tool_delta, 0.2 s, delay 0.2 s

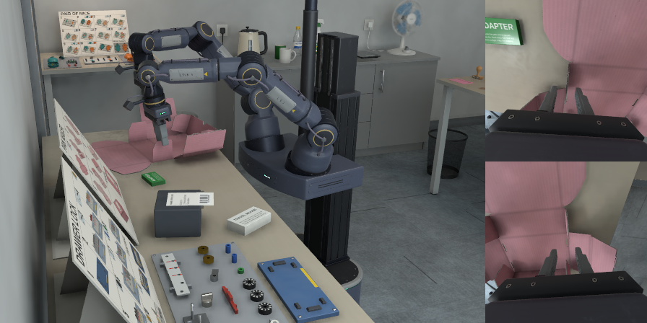R -330 532 1947, 5 100 3, -50 0 86, 35. L -254 584 1731, 13 99 8, -50 0 87, 35. Base. Camera 659, 0 35 93, 100 -1 0

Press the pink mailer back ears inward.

R500500500 L506502523500488500500 B500500500
